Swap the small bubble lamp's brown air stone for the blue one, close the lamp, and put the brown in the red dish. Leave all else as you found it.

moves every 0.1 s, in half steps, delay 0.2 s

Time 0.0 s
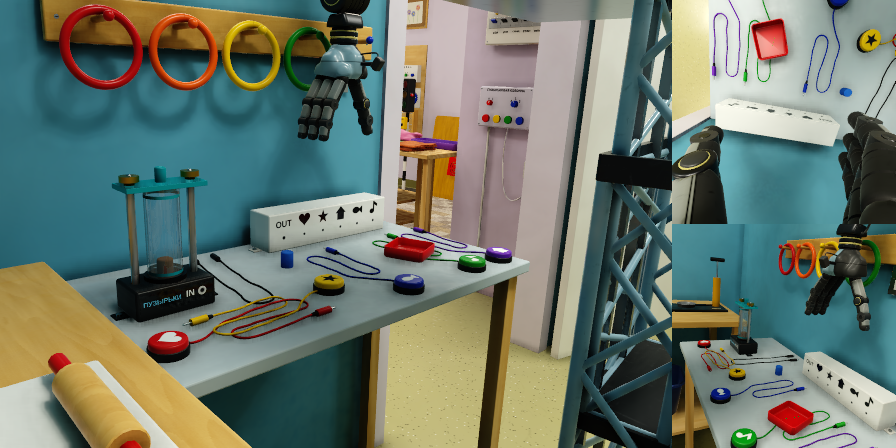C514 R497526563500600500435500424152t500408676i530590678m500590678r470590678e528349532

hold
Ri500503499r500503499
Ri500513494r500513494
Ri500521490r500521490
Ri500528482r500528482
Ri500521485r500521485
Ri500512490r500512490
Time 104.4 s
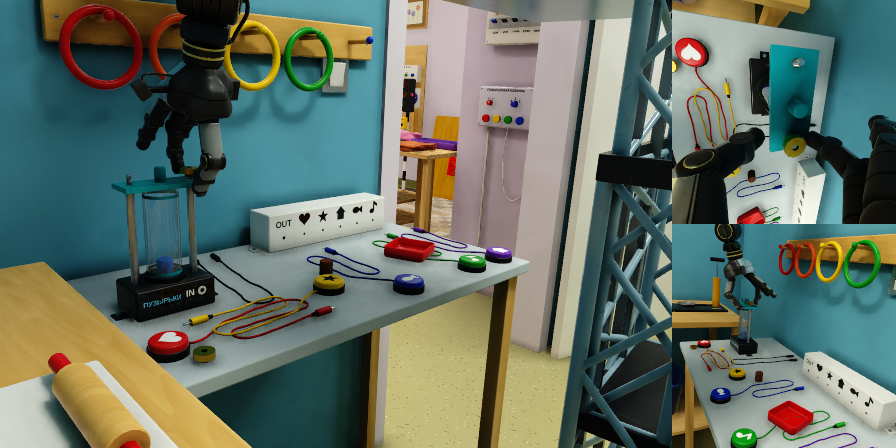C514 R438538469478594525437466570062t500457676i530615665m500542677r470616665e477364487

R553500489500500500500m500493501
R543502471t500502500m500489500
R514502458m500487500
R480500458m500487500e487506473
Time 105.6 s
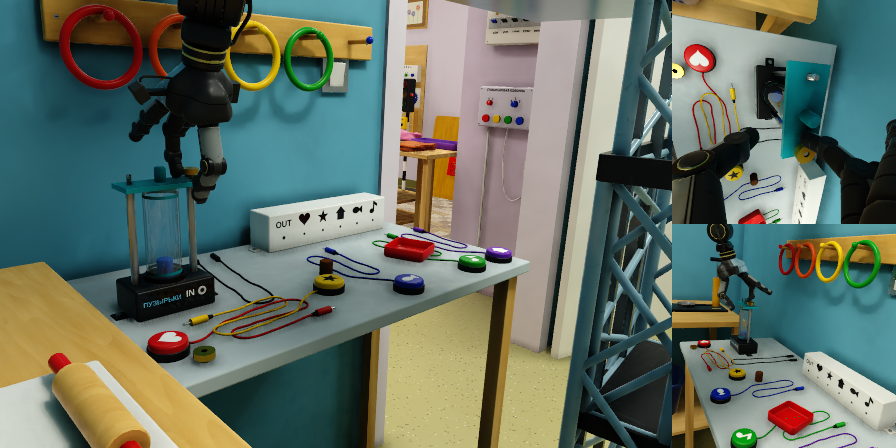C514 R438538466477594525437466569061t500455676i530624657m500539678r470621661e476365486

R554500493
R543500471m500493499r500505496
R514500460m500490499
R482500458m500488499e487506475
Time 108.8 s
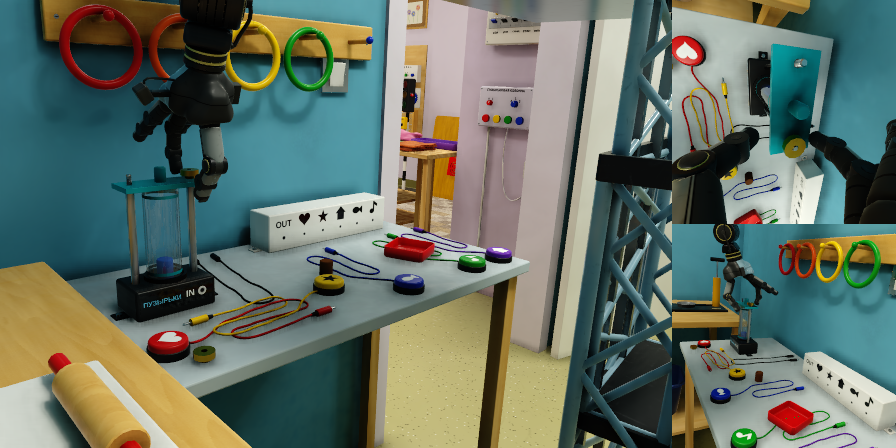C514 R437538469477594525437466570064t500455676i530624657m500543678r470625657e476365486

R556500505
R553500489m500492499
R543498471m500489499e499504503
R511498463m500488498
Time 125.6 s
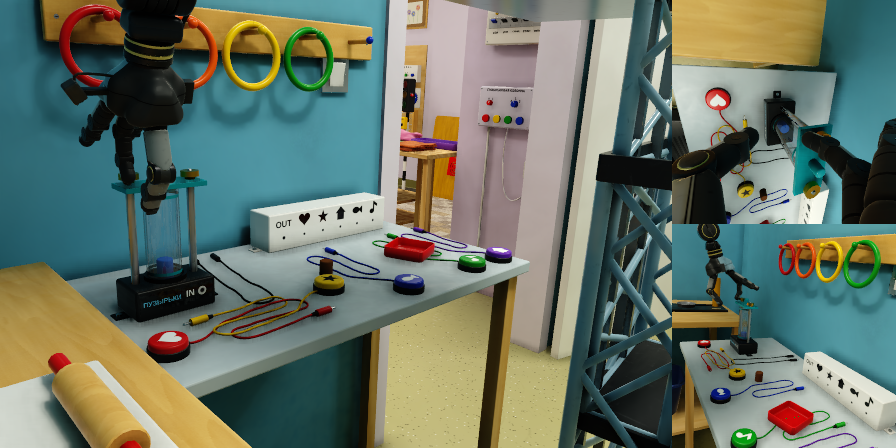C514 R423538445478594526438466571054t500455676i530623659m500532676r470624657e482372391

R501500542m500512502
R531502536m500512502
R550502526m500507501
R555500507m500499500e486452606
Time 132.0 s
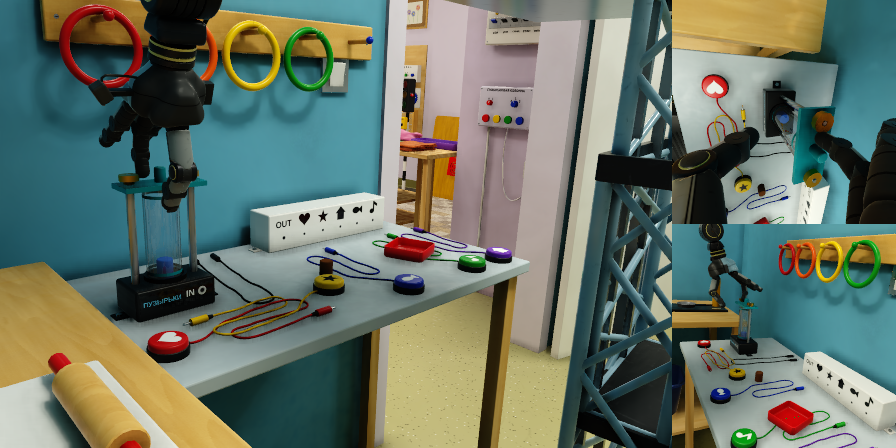C514 R431538449477594526438466571072t500455676i530622660m500551679r470625657e478363411

R433502469m500487499e512540422
R422502479m500487499e500532462
R418504487m500491500e487518504
R498506492500500500500m500493500e501496502 B500500500
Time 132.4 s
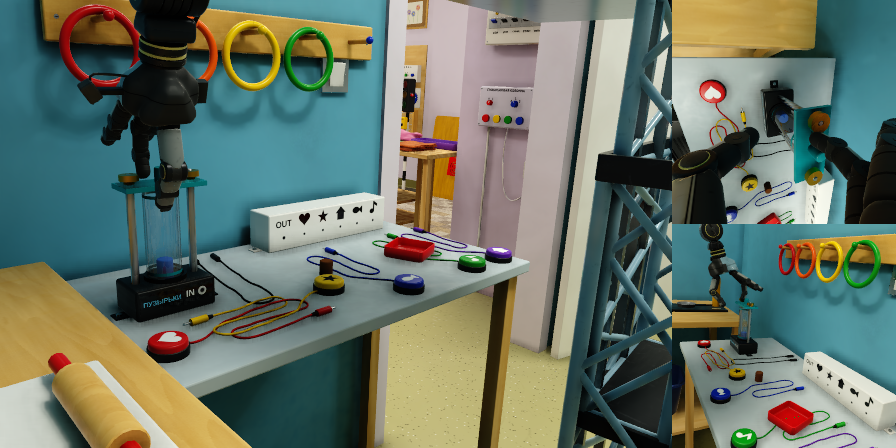C514 R428538451480594528445465576064t500455676i530622660m500543677r470625657e481371394

R549512509503506495500e501494504
R545506510m500486500e492488526
Rm500479499
Rm500480499
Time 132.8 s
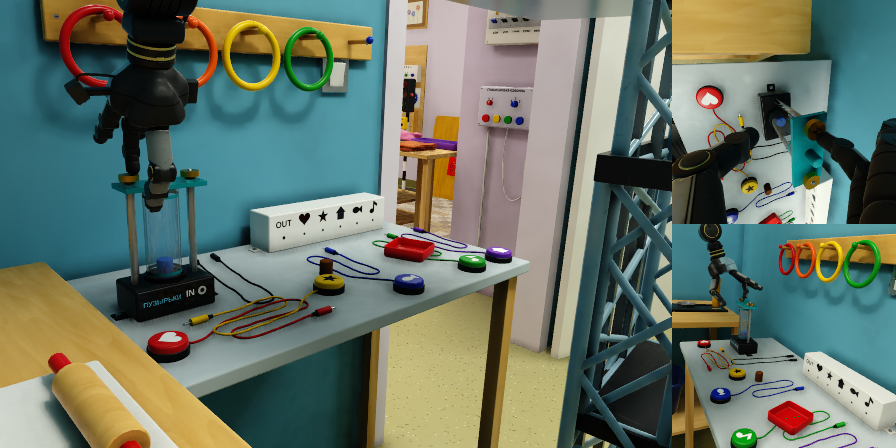C514 R427537450479593530445464575073t500455676i530622660m500551678r470625657e482370393

R502508493t500497500m500488499
R504504501497494497500m500491499
R506500511495488497500m500492499
R505496522495486497500m500495500
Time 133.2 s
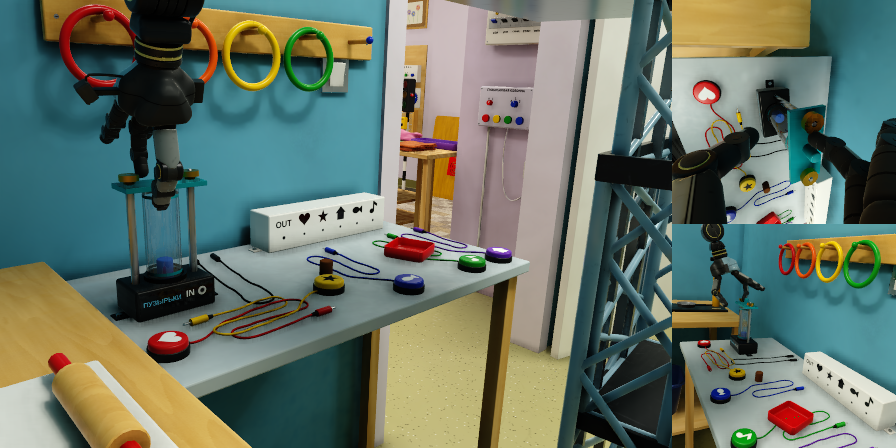C514 R428538452480594529444465575063t500454676i530622660m500540678r470625657e480369397

R506490523495486497500m500501500
R505482515496490499500m500508501
R498476507m500510501
R470484499
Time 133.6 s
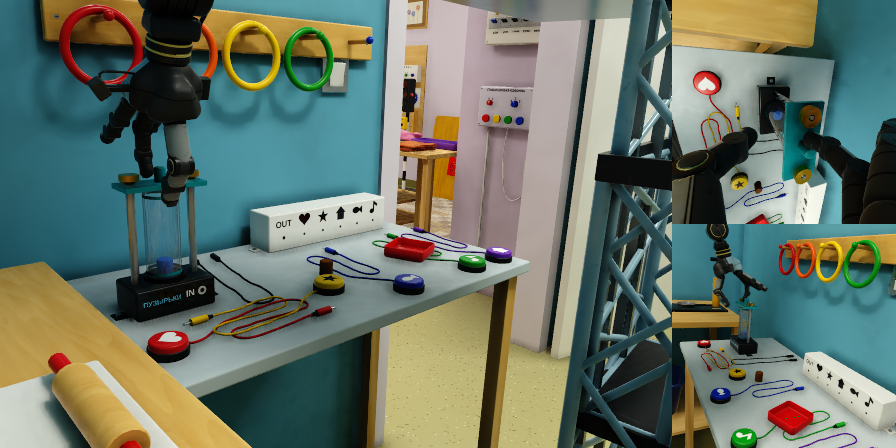C514 R429536456478594525437467570061t500453676i530622660m500537678r470625657e477361418

R441494494e508542403
R447500492e505542418
R476500497e503520463
Re499502496
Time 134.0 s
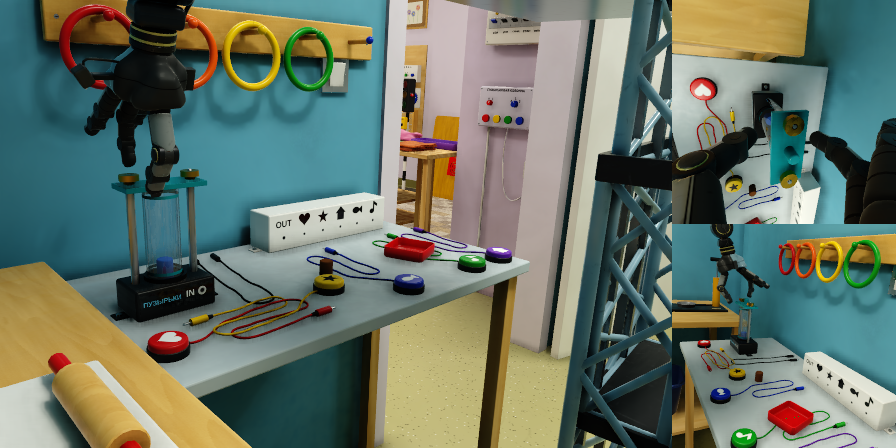C514 R421534455478595523437468571069t500453676i530622660m500545678r470625657e478365405

Re499498504
Re499498504
Re501500502
Rt500501500i500503497m500499500
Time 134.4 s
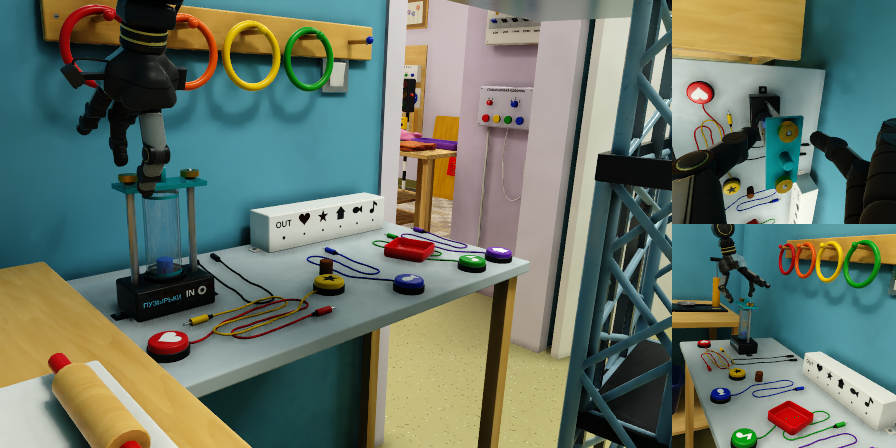C514 R420534455478595524437468571069t500453676i530622660m500545678r470625657e478366405

R498506501t500502499m500496499
R495512497502500499500t500511498i500501499m500484497r500497503
R495518497t500502500i500503497m500498500r500500499
R499518496i500505496r500500499
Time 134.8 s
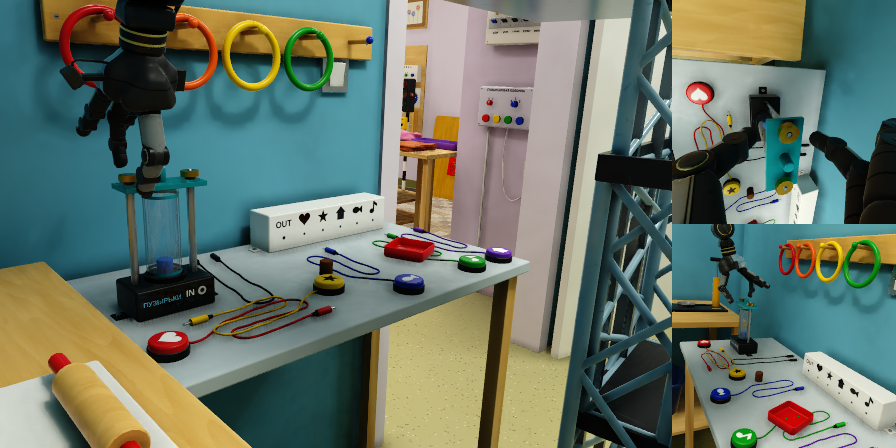C514 R420535455478595524437467570062t500455676i530621660m500540677r470624657e478368404

R503514501
Rr500502499
Ri500501499r500501500
Rm500501500
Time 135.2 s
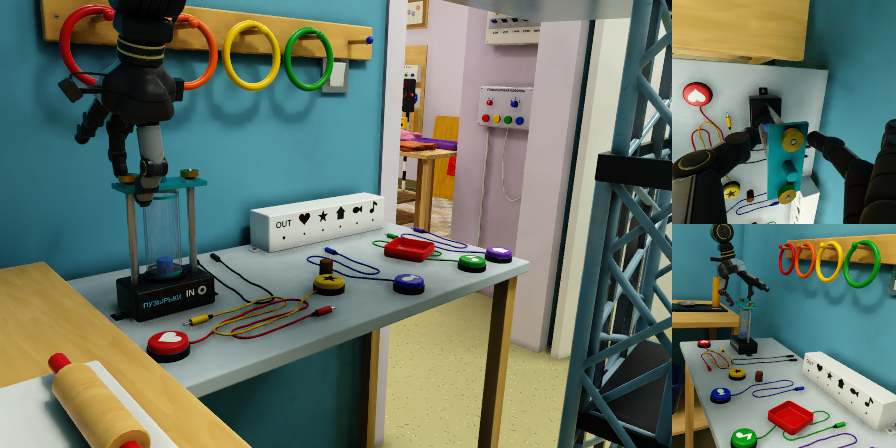C514 R420538455478594525437467570062t500456676i530625657m500542678r470625656e476369404

hold
R510502492501500502500
R522504482
R538504488
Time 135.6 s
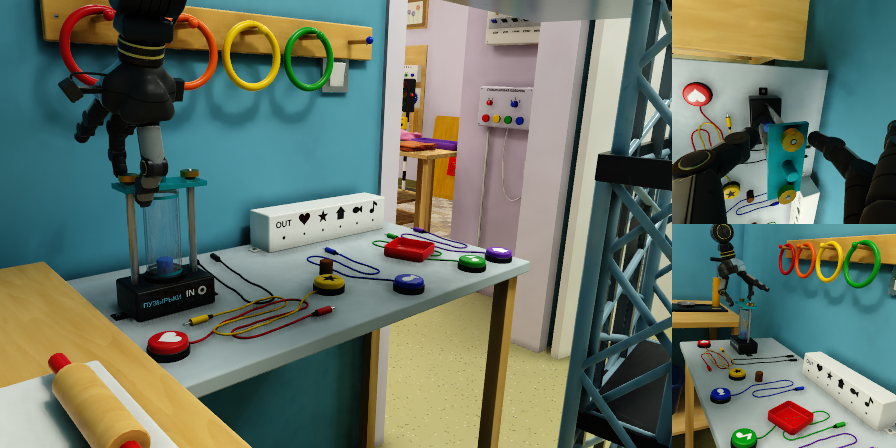C514 R420538454478594525437467570063t500456676i530625657m500542678r470625657e476369405

R550502498
R549500495m500493499
R536496482m500489499
R512496471m500489499
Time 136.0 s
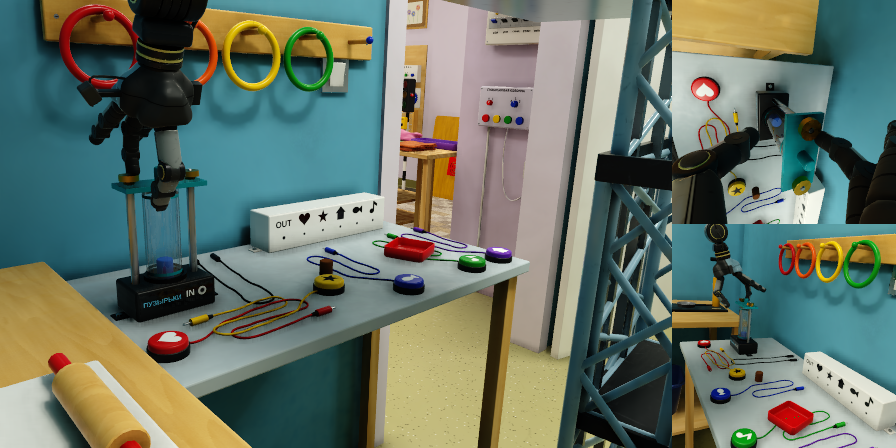C514 R428539453477594525437466570071t500456676i530625657m500550679r470625657e476365413

R490498470m500493499
R483500480
R486502488
Rm500504501
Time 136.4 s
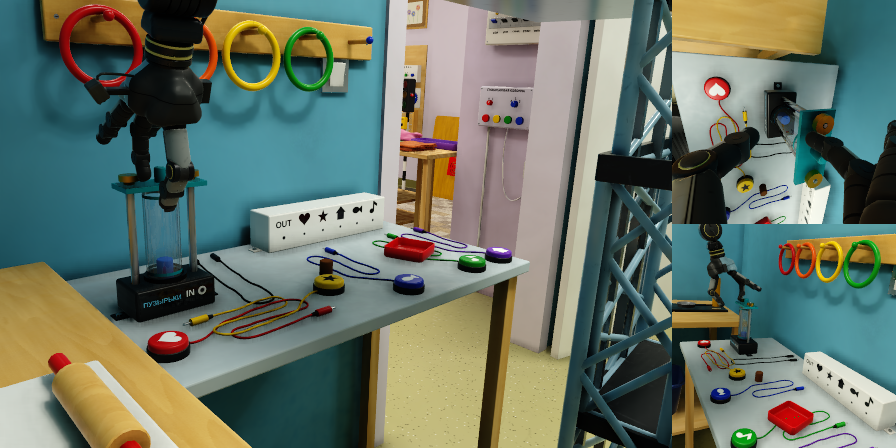C514 R429538447477594525438466571057t500456676i530625657m500536677r470625657e478364408

Rm500506502
Rm500508502
R494500496m500509502
R488500489m500511502
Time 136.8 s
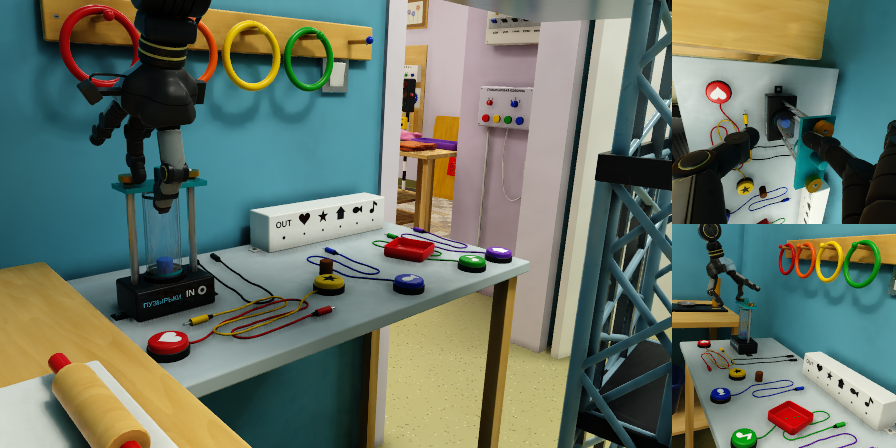C514 R429538447477594525437466570056t500456676i530625657m500535677r470625657e479364407

R468500487m500512502
R449500493m500513502
R445500512m500515502e503546440
R454502534m500517502
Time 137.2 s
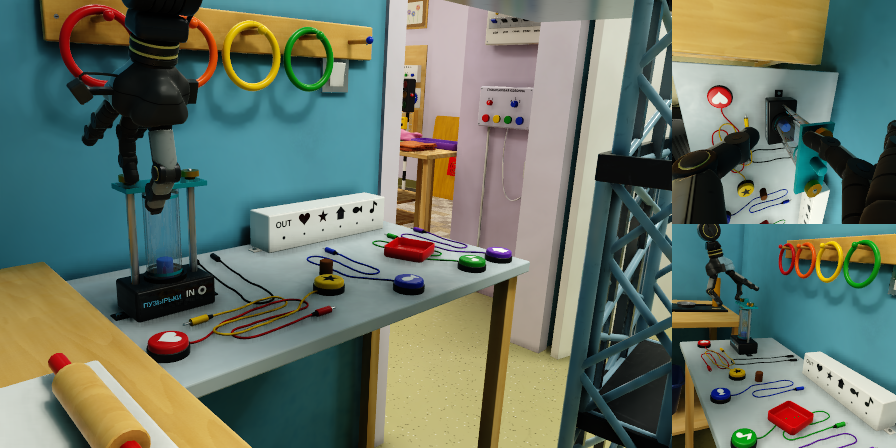C514 R425538444478594525437467570056t500456676i530625657m500535677r470625657e480367400

R489502544m500513500
R523502539m500501499
R546500525m500494499
R556500515m500492500e484450612
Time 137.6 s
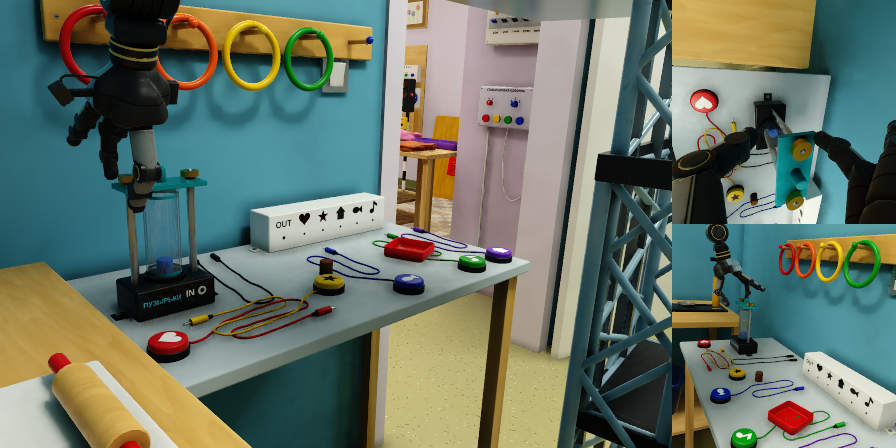C514 R420539450478594525437467570072t500456676i530625657m500551679r470625657e479373395

R548498499m500490500e497468568
R534496481m500490499e505482522
R510496472m500491499e512498471
R489500472m500494499e514514434
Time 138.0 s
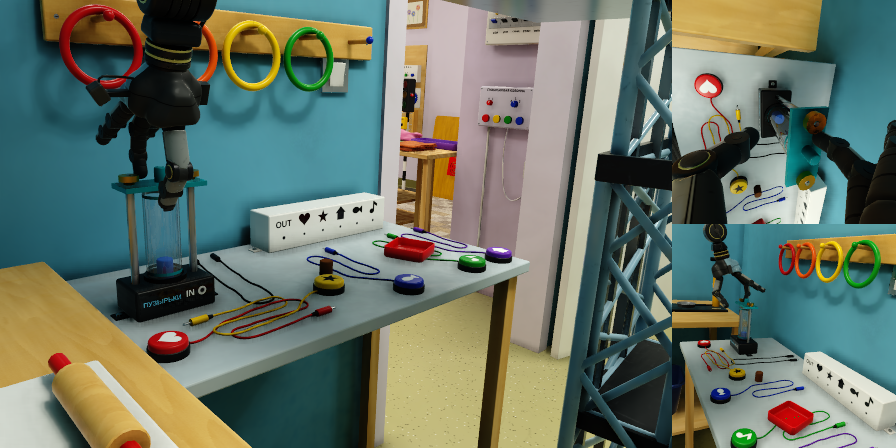C514 R430538452477594525437466570065t500456676i530625657m500544679r470624657e476362417

R484500478e514516439
Re506510467
Rm500502501
Rm500505501
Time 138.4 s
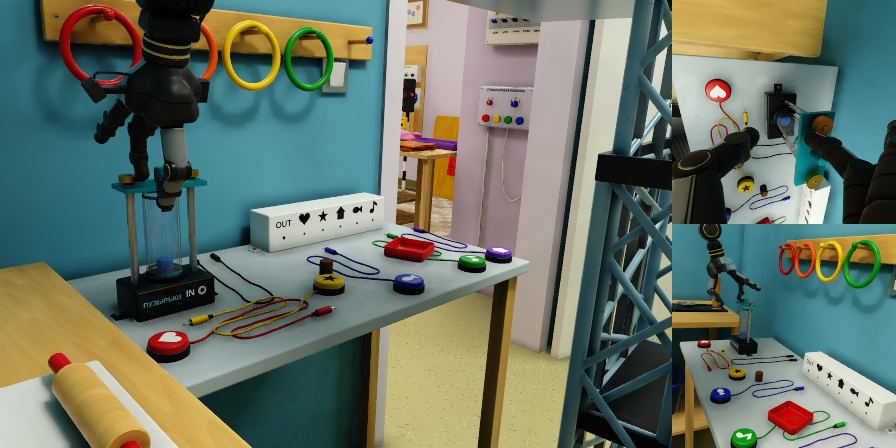C514 R429537447477594525438466571057t500456676i530625657m500536677r470624657e479364407

Rm500506502
R495504497m500508502
R491504490m500509502
R477504487m500510502e512528441
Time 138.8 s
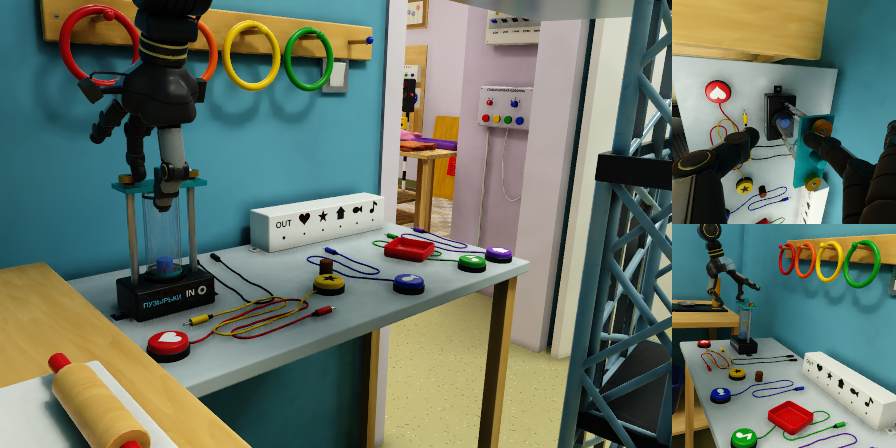C514 R429537447477594525437466570057t500456676i530625657m500536677r470624657e479364407

R457502491m500511502e516546415
R444502502m500513502
R447502524m500516502
R473502540m500515501
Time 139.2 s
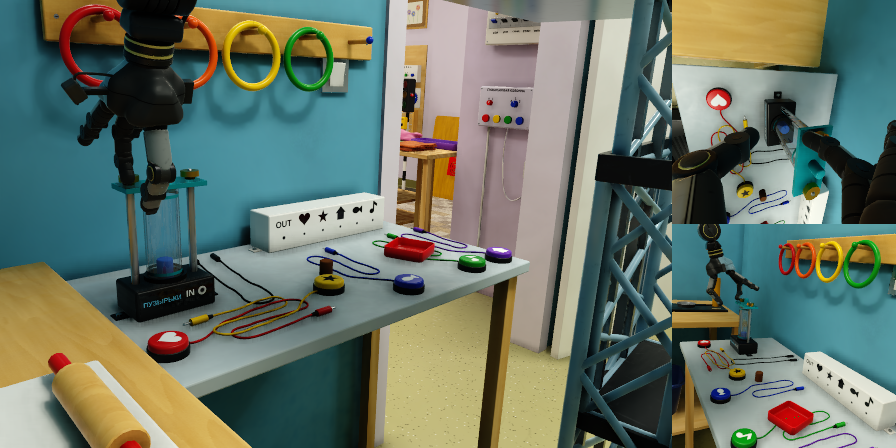C514 R422538444478594525437466570057t500455676i530625657m500536678r470624657e481371393

R510502543
R538500532m500497499
R552500519m500493499
R550498505m500492499e489460590
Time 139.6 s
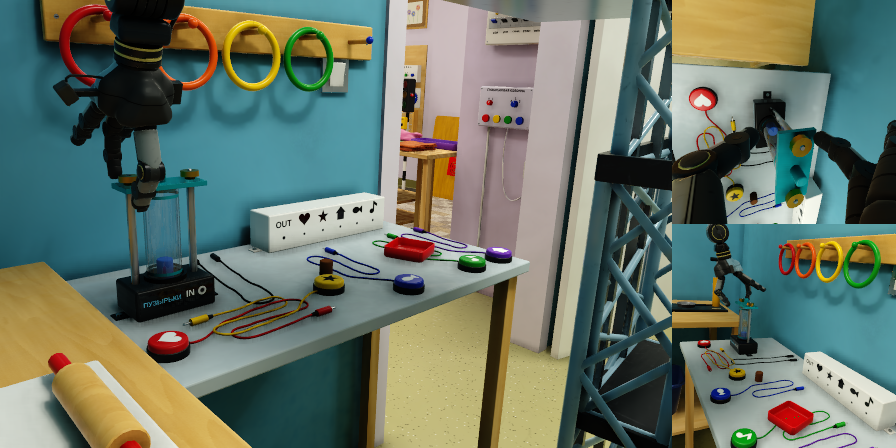C514 R422539452478594525437466570071t500455676i530625657m500550679r470624657e477368405

R538498488m500491499e501478535
R519498475m500491499e508494487
R497500472m500493500e514510447
R486500475m500493500e516516432
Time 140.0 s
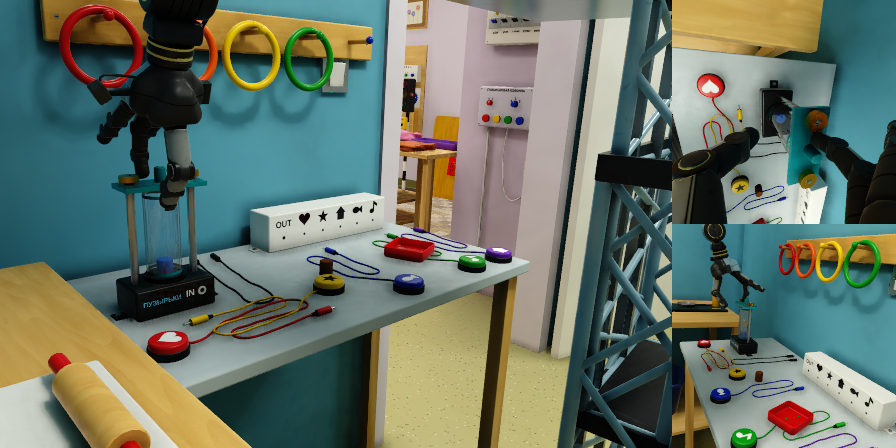C514 R430538451477594525437466570066t500456676i530625657m500545678r470624657e476362416

Rm500493500e510512455
R484500482
hold
R486504488
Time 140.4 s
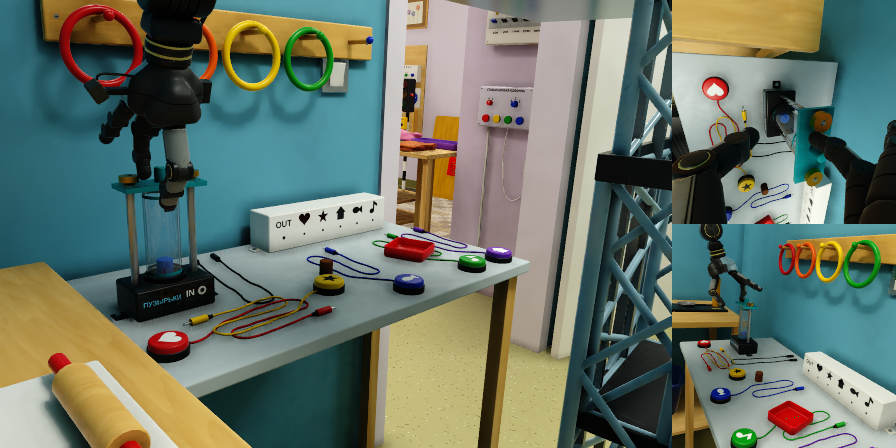C514 R430537449478594526440466572060t500456676i530625657m500539677r470624657e479364407

R493504498m500503501
Rm500505501
R494500496m500507501
R488500489m500509502
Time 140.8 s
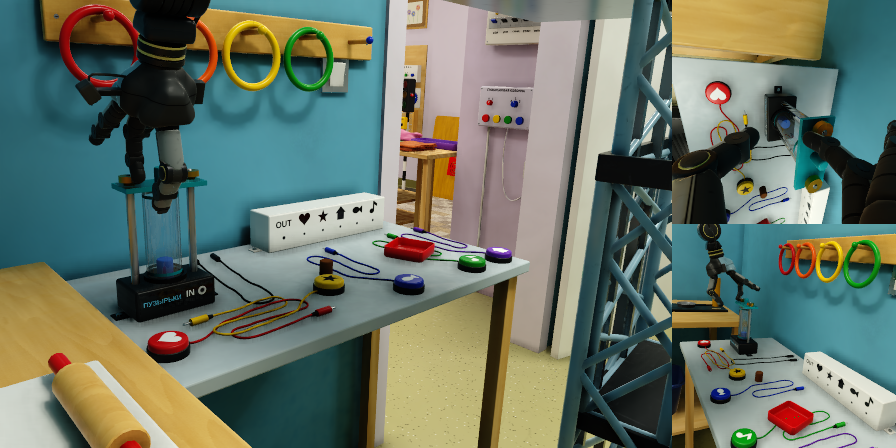C514 R429538447477594525437466570055t500455676i530625657m500534677r470624657e479364406

R467500488m500510502e514534426
R448500494m500511502e514550413
R445502512m500515502e502546447
R459502535m500517502e487526498
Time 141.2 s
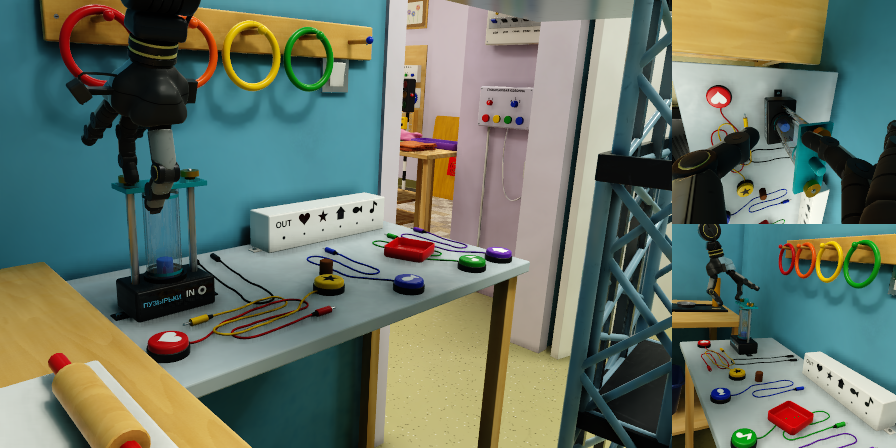C514 R424538445478594525437467570054t500455676i530625657m500533677r470624657e481370394

R493502544m500514501e477492552
R527502537m500503500
R547500522m500496499
R551498513m500494499
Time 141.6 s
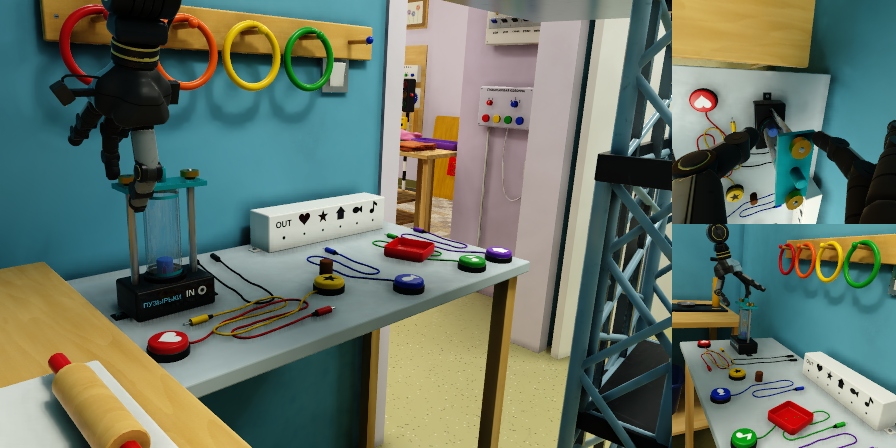C514 R421539452478594525437466570070t500455676i530625657m500549679r470624657e477370402

R543498496m500491499e497470560
R530498482m500491499e506488504
R509498470e512502460
R488498470e516514434
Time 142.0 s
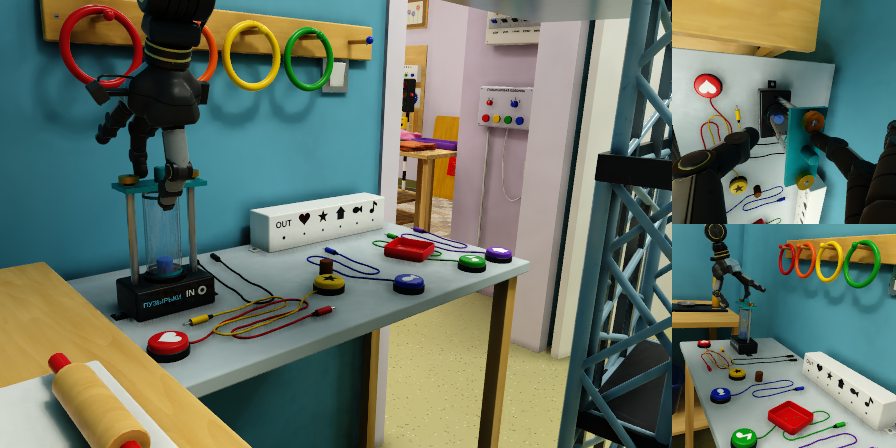C514 R430538452477594525437466570066t500456676i530625657m500545678r470624657e476362417

R482500478m500496500e512516439
Rm500496500e506510468
hold
R484500484
